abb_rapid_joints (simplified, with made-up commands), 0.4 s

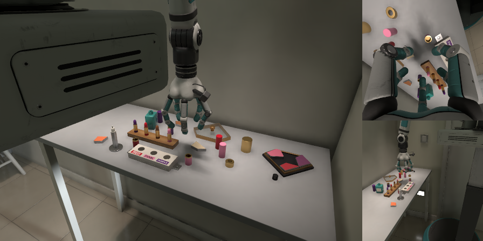R joints -16 49 116 -2 15 -85, 478 117 124, 0 -1 -100, -24 97 -1, 74, tips 0 -45 147, 43 -14 147, 26 36 146, -27 37 146, -43 -14 147. Torso joints 887. Base. Camera -13 -269 454, 68 57 -46, 63 -77 -1
MoveAbsJ [-15.9,48.8,116.3,-2.4,15.1,-85.4], v10, fine, tool0;
g_MoveTo 74.1;
Set_thumb [0.0,-44.8,146.5];
Set_index [42.7,-14.1,146.7];
Set_middle [26.3,36.3,146.4];
Set_ring [-26.7,36.8,146.2];
Set_little [-42.7,-13.9,146.8];
Set_torso [886.9];
Set_base [0.0,0.0,0.0];

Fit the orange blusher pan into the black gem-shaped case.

MoveAbsJ [-30.3,48.8,116.3,0.4,14.8,-75.4], v300, fine, tool0;
g_MoveTo 74.2;
Set_thumb [0.0,-44.9,146.5];
Set_index [42.8,-14.2,146.6];
Set_middle [26.4,36.4,146.4];
Set_ring [-26.8,36.8,146.2];
Set_little [-42.8,-14.0,146.8];
Set_base [-0.2,0.0,0.0];
